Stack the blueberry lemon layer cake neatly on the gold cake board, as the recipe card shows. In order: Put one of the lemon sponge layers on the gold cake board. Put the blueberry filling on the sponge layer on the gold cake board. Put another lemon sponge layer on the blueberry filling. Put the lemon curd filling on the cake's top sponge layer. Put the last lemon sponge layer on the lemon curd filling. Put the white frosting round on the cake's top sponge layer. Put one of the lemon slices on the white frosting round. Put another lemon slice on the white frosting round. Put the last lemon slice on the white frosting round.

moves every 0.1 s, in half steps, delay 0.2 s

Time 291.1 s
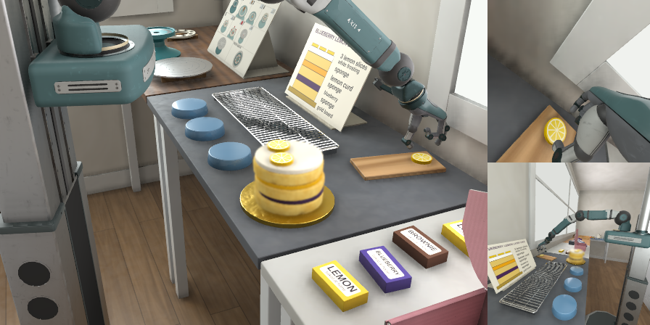C528 R610643539500600500596500527040t515509616i515584616m506543574e514540509

R492528496502502500500
R494536496
R498536498
R500530500
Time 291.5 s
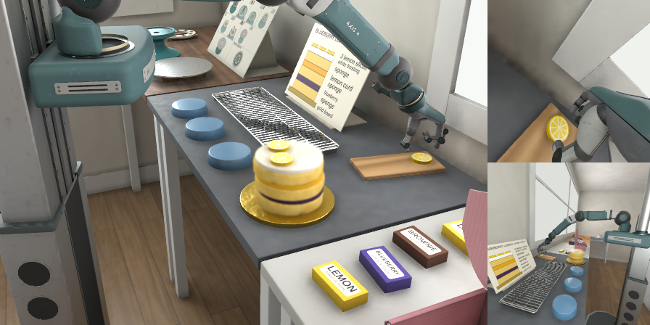C528 R609645538500600500596500526040t515509616i515584616m506543574e514541509

R498522500
R498512500
hold
hold
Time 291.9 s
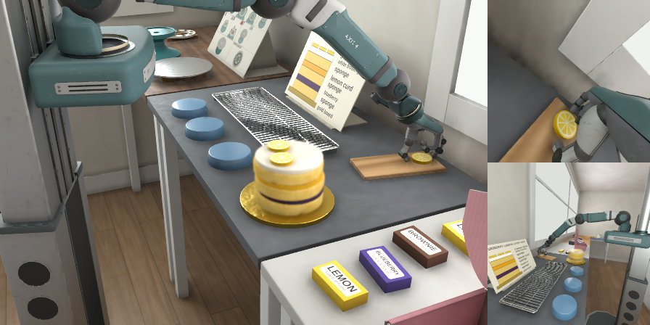C528 R609652538500600500597500526040t515509615i515584616m506543574e513547508

R500514500t500503496i501495493
R500518500t501506493
R500518500t501506493i501495493
R502514500500500498500t500502500i500499500
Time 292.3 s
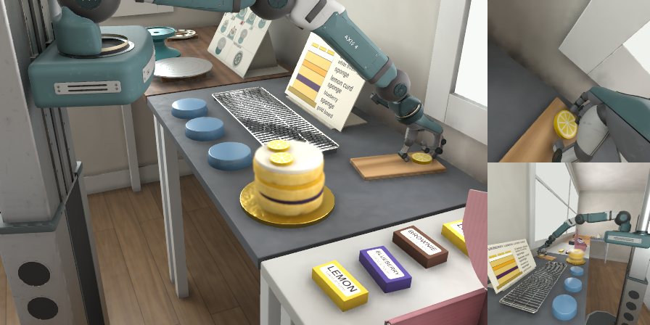C528 R609653538500600500597500526039t515509614i515582614m506543574e513548508

Rt500502500i500498499m500500498
R498508500t500502500i500498499m500500497
hold
Rm500500498
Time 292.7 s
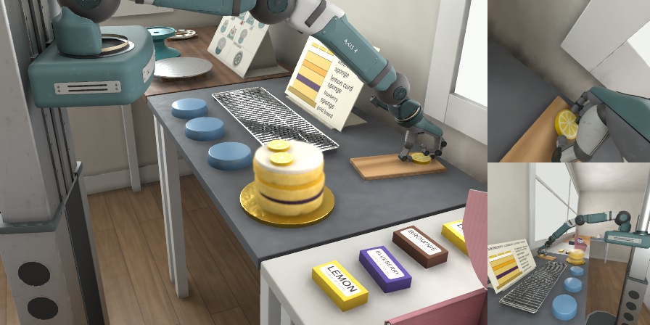C528 R609654538500600500597500526031t516515609i516578609m506543574e513550508

R498502500t500502500
R498496500m500500499
R500490500
R500480500t500502499i500497500m500500499
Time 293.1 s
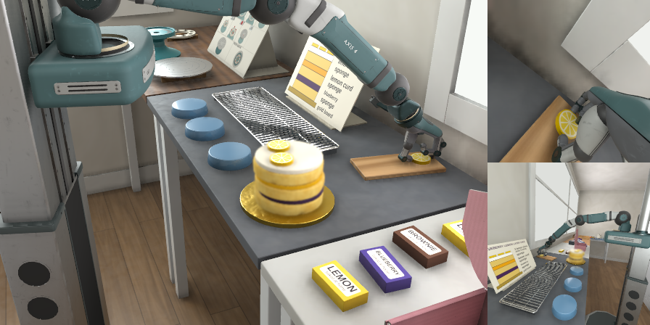C528 R609654538500600500597500526029t516516607i516577608m506543571e513550508

R500468500
R500462500i500498500
R500462500m500500501
R500468500m500500502
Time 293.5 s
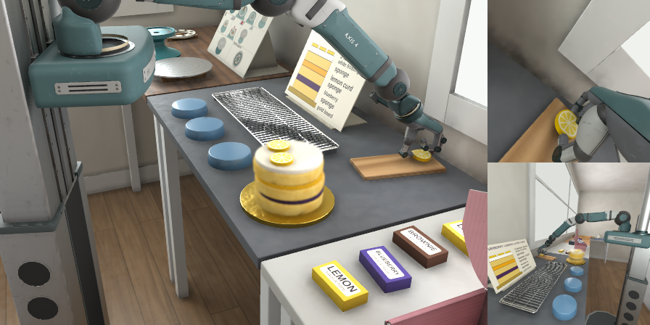C528 R609652538500600500597500526028t516517607i516576608m506543570e514545508

R500480500
hold
Rm500500501
hold
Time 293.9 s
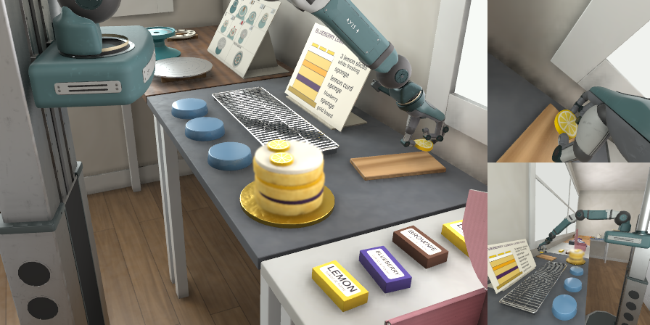C528 R609644538500600500597500526027t516518607i516576608m506543571e514538508

R498498498m500500501
R484490491
R467480483
R445468474500502500500
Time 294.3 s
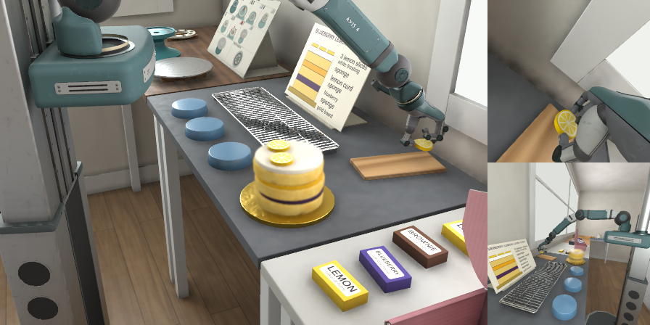C528 R608644538500600500597500526027t516518607i516576608m506543572e514538508

R431458468
R423454463500502502500
R417452461500504502500
R415452459
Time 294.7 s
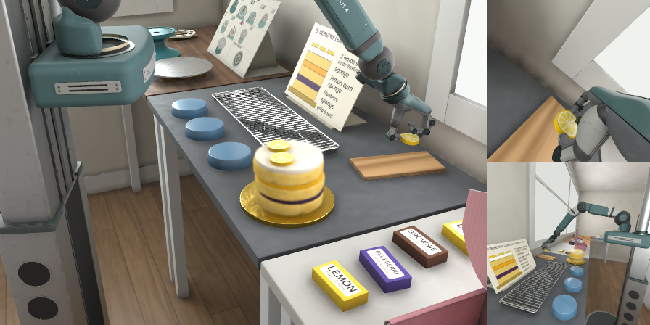C528 R596636532501600500597499524027t516518607i516576608m506543573e511521507

R415454459500504502500
R413460457500504502500
R412466455500504502500
R412474455500504502500
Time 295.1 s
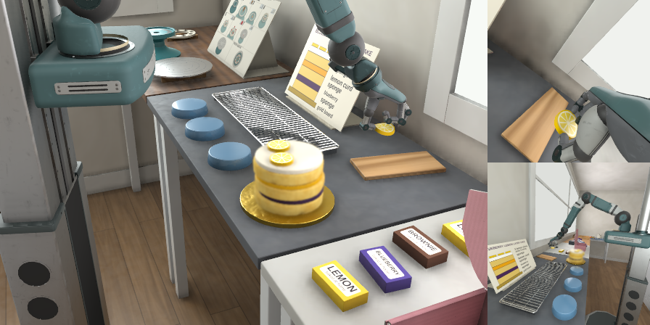C528 R578626523501600501598499521027t516518607i516576608m506543573e505502503

R410482453500506502500
R410492449500508502500
R412498447500508502500
R418500443500510502500
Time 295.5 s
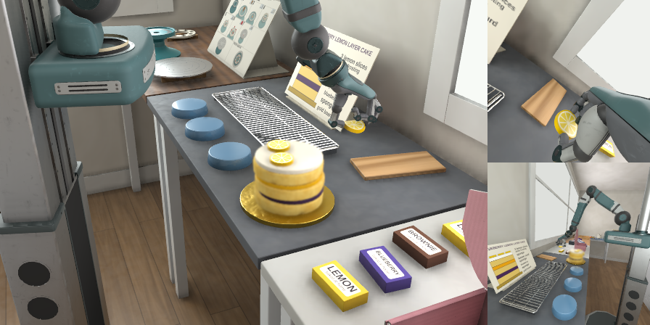C528 R558621513501600501598499517027t516518607i516576608m506543573e497489499

R424502441500512502500
R432502442500512502500
R442502446500512502500
R457512460500508500500
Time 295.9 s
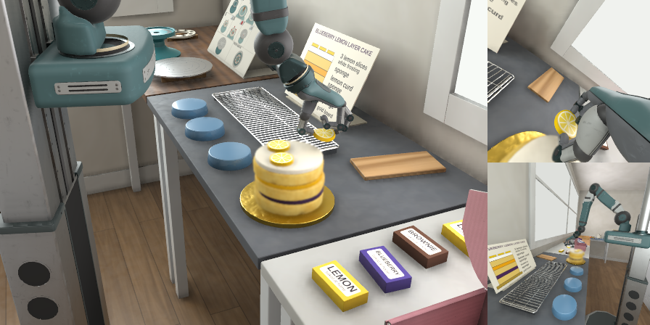C528 R542621503501600501599499511027t516518607i516576608m506543573e493483493

R475522473498506500500
R489530486
R496530494
R500518498
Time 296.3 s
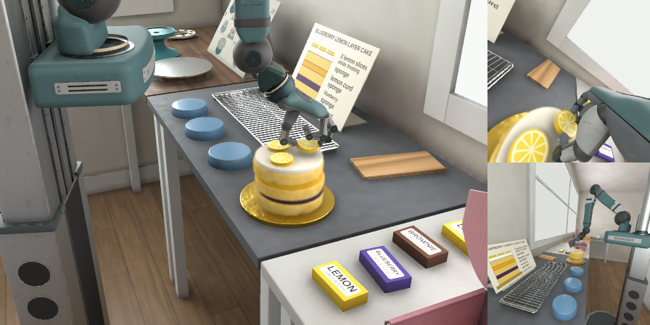C528 R532624494500600500600499504027t516518607i516576608m506543573e494484489

hold
hold
R500492500500500500500t501500500i500499500
R502486500t502496508i499504508m500500501
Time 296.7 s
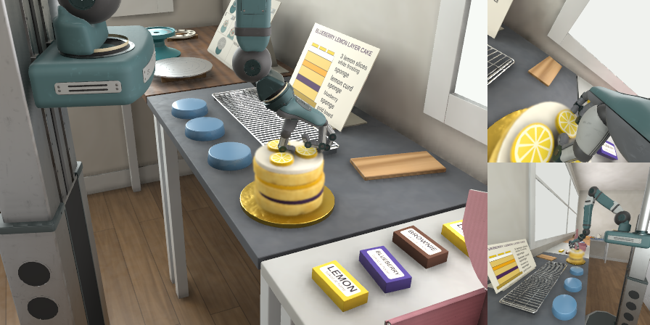C528 R532627494500600500600500503027t516518607i516576608m506543573e497487489

R500480500t501486516i498518517
R500474500t497475515i499526514m500500501
R500468496500502500500t498477508i501522505m500500501
R499462486500504500500t501486501
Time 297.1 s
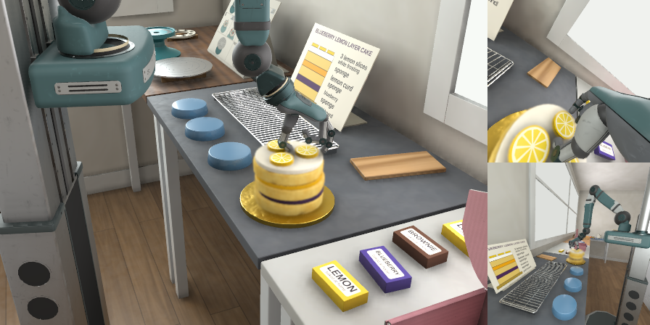C528 R532624494500600500600500503043t517508620i514590623m506543573e495485489

R499458466500510500500t500494498
R502458446500516500500
R503456428500520500500t499498499
R503454416500522500500
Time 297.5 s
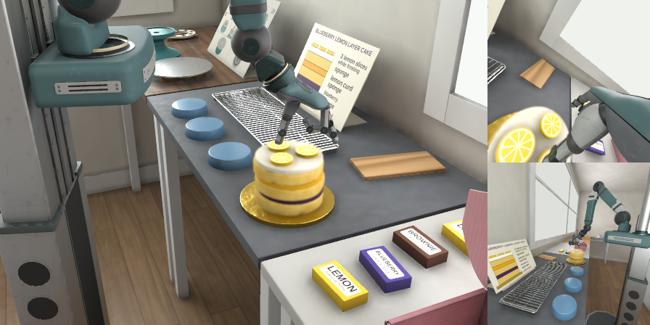C528 R532616489501600500600499498070t516489623i515606624m506543574e488478486

R501452412500524500500
R501452414500522502500
R501456420500520502500
R501462428498518500500
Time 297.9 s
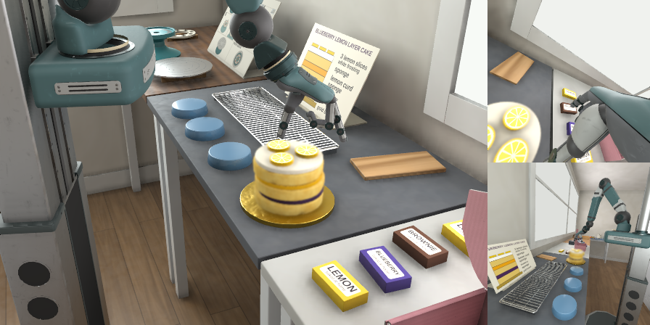C528 R533606472500600501598500481072t515488623i515606624m506543574e478471479

R500472446498512500500
R499482464500508500500
R499490480
R498496490500502500500
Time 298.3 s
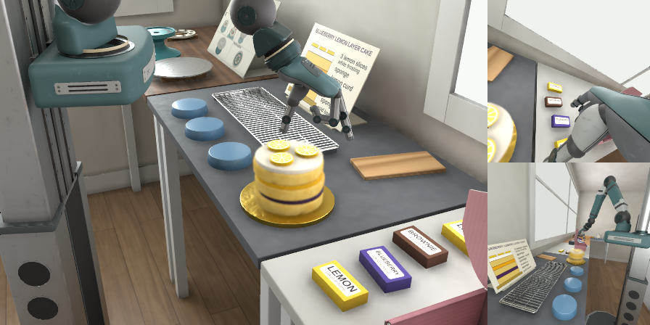C528 R533598459500600500596500470072t515488623i515606624m506543574e469466475

hold
hold
hold
hold
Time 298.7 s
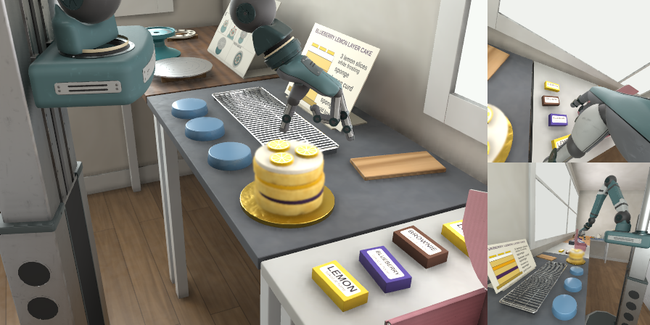C528 R533598458500600500595500469072t515488623i515606624m506543574e468466474

hold
hold
hold
hold
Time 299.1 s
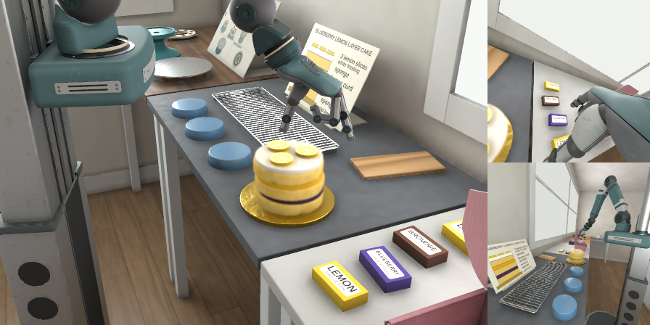C528 R533598457500600500595500469072t515488623i515606624m506543574e468466474

hold
hold
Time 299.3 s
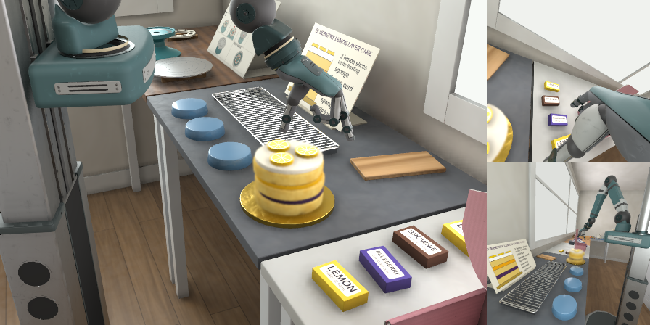C528 R533598457500600500595500469072t515488623i515606624m506543574e468466474

hold
hold
hold
hold
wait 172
done
